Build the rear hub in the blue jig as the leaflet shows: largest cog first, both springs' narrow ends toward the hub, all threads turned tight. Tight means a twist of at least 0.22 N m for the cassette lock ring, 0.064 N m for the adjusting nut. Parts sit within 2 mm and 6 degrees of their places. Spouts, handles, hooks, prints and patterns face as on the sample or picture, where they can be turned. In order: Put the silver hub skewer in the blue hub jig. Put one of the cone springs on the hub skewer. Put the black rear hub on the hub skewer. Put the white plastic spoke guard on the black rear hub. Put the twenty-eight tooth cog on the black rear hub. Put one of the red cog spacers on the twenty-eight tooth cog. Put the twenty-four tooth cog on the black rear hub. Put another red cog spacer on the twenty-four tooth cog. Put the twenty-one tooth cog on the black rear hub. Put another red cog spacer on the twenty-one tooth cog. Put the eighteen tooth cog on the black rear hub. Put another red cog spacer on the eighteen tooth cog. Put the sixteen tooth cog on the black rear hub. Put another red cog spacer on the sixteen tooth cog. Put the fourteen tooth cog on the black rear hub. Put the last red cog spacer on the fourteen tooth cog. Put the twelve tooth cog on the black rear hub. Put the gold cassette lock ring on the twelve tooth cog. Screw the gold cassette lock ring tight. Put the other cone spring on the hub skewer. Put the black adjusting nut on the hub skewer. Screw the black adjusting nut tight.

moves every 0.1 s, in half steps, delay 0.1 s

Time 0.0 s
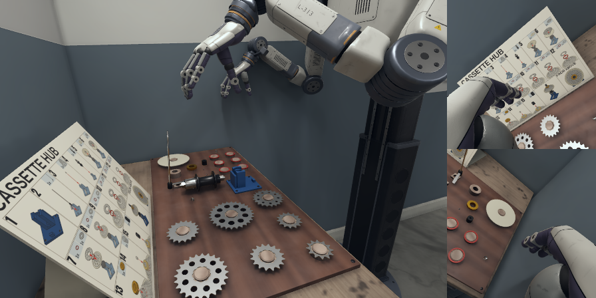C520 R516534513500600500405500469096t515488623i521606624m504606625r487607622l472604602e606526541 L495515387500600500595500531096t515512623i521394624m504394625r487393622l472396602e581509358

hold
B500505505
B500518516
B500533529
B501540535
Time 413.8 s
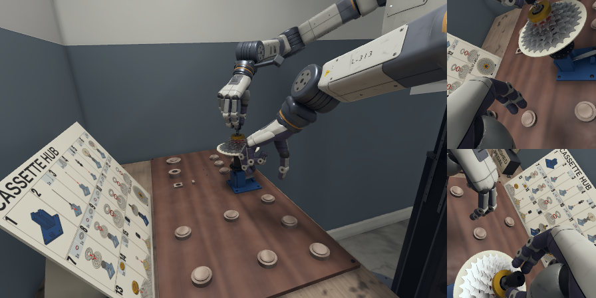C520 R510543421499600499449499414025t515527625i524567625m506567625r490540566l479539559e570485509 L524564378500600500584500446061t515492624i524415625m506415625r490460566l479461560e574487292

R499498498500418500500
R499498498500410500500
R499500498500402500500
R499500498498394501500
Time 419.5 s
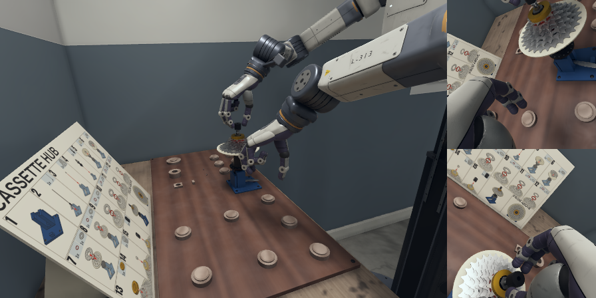C520 R510543421499600500407499463025t515527624i523567626m507567625r490540565l479538559e572492504 L524563378500600500584500446061t515492624i524415625m506415625r490460566l479461560e574487292

R498498501497412500500
R498500501498416501500
R497500500498420501500
R499500498497420500500
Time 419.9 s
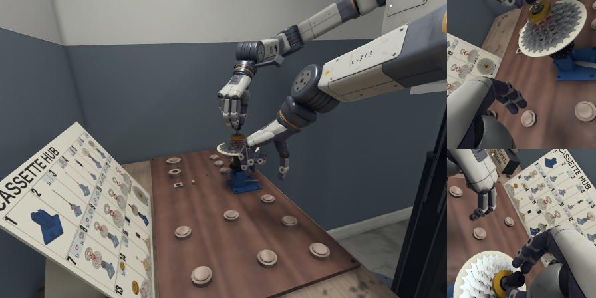C520 R510543421499600499448499414025t515527624i523567626m507567625r490540565l478539559e569482509 L524564378500600500584500446061t515492624i524415625m506415625r490460566l479461560e574487292

R499498498499416498500
R499500498500406500500
R500500497500398500500
R499500498500392500500
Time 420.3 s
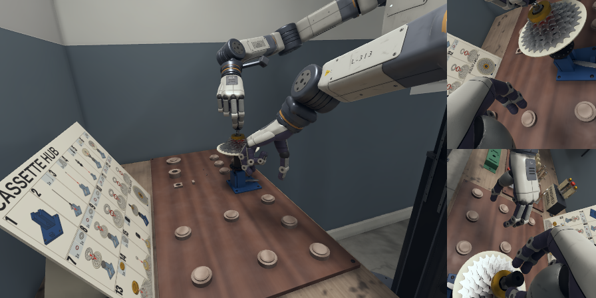C520 R510543421500600499504499400025t515527624i523567626m507567625r490540565l478539559e564482500 L524564378500600500584500446061t515492624i524415625m506415625r490460566l479461560e574487292

R499498498500392500500
R499498498500408500500e463472393
R500500500500430500500
R500500503501462502500
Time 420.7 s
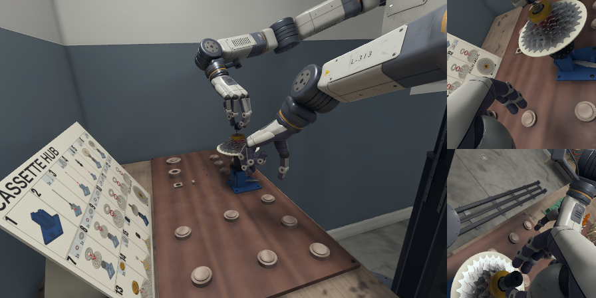C520 R510543421501600498568498426025t515527624i523567626m507567625r490540565l478539559e556480480 L524564378500600500584500446061t515492624i524415625m506415625r490460566l479461560e574487292

hold
R500500503500498500500
hold
hold
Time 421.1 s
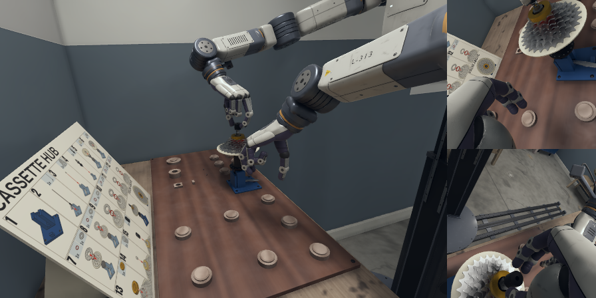C520 R510543421501600498579498439025t515527624i523567626m507567625r490540565l478539559e555478474 L524564378500600500584500446061t515492624i524415625m506415625r490460566l479461560e574487292

Rt500503500i500497500m500498500
Rt500505500i500495500m500495500
Rt500505500i500494500
R498500501501504502500t500505500i500494500m500495500
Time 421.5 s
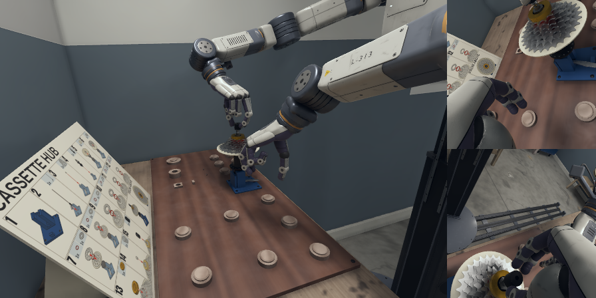C520 R510543421501600498579498439020t515529625i523564626m507565625r490540565l478539559e555478474 L524564378500600500584500446061t515492624i524415625m506415625r490460566l479461560e574487292

R498500501500526500500t500500499i500494500m500495500
R500500500500554500500i500499499m500495500
R503502503500582500500i500500499m500495500e528518602
R503500503500600500500t501500500m500495500
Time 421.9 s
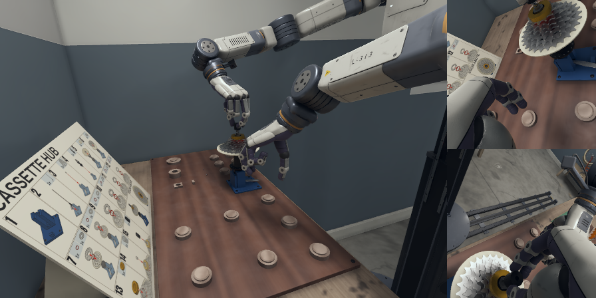C520 R510543421501600498567498426014t514529624i524559626m507558625r490540565l478539559e556480480 L524564378500600500584500446061t515492624i524415625m506415625r490460566l479461560e574487292

R503498503500608500500t501503500i500497500m499499500
R503498500500606500500t501506499i499495499m499499498r500501498l500500498
R502500499498596501500t501507499i499496499r500500497l501500497e533492574
R499500498498588501500t501507499i499496499m500496498
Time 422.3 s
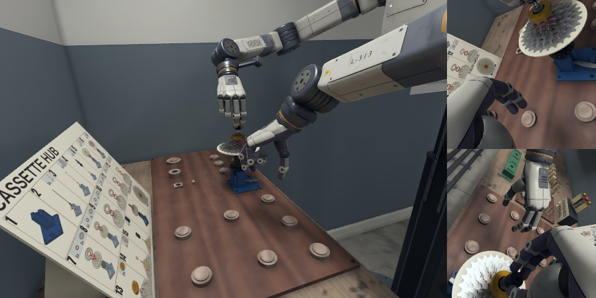C520 R510543421500600499503499400013t514530624i524559626m506557626r490540565l478539559e564482501 L524564378500600500584500446061t515492624i524415625m506415625r490460566l479461560e574487292

R500500500498582501500r500500497l501501498
R500500500499580498500l500500498
R503502500499582498500r500501498l500500498e519528507
R502502499500586500500
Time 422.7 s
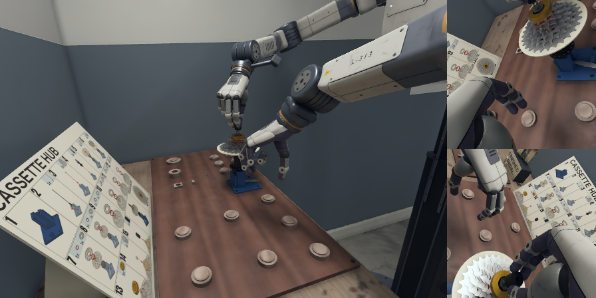C520 R510543421499600499447499415012t514531625i524559626m506557625r490540561l479540556e568480509 L524564378500600500584500446061t515492624i524415625m506415625r490460566l479461560e574487292

R500500500501596502500
R499500498500606500500m500497499r499501498l500501499
R499502498500612500500
R500502497500614500500
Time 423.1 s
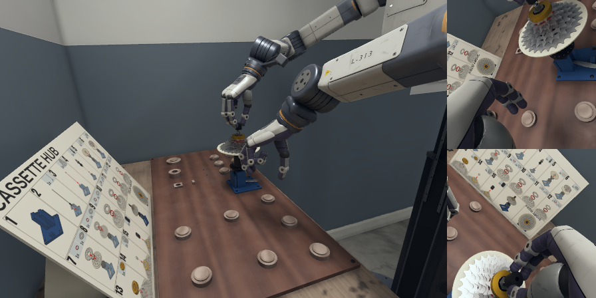C520 R510543421499600499407499464012t514530625i524559626m506557625r490541560l479540554e571490505 L524564378500600500584500446061t515492624i524415625m506415625r490460566l479461560e574487292

R502502499503614500500e485542401
R502502499502612499500
R502502499503598497500
R502502499503578497500
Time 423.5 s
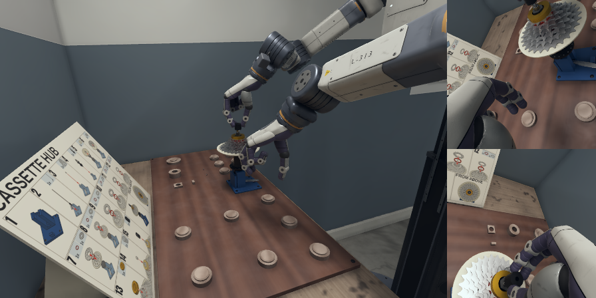C520 R510543421498600499408498540012t514531625i524559626m507557626r490541559l478540554e569500487 L524564378500600500584500446061t515492624i524415625m506415625r490460566l479461560e574487292

R502502499503548497500
R502502499502522499500
Rt502505499
Ri500497499m500497499r500500501
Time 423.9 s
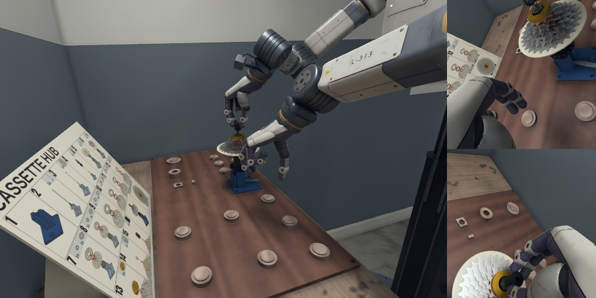C520 R510543421499600501430499571012t514531625i524559626m507557626r490541559l478540554e569502475 L524564378500600500584500446061t515492624i524415625m506415625r490460566l479461560e574487292

Rl501500501
hold
Rt501503499i499498499m500499499
Rt500501500i499500500m500499500r500500499l500500499
Rt500498500i500502500m500502500
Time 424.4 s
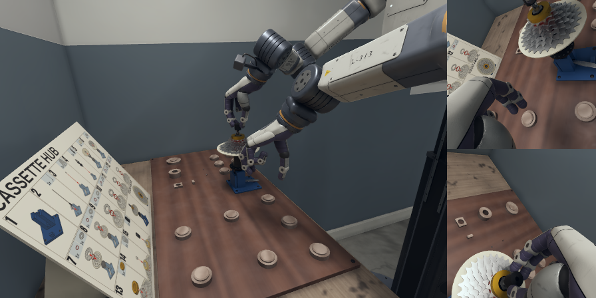C520 R510543421499600501430499571013t514530625i524559626m507557626r490541560l479541554e569502475 L524564378500600500584500446061t515492624i524415625m506415625r490460566l479461560e574487292

Rt500496500i500504500m500504500
R500500500500488500500t500493500i500508500m500510500r500500501l500500501
R500500500500464500500t501497500m500510500r500499504l501498503e498488541
R500500503500434500500t501500500i500503500m499509499r500499504
R500500503500408500500m499502500r500499505l501499503
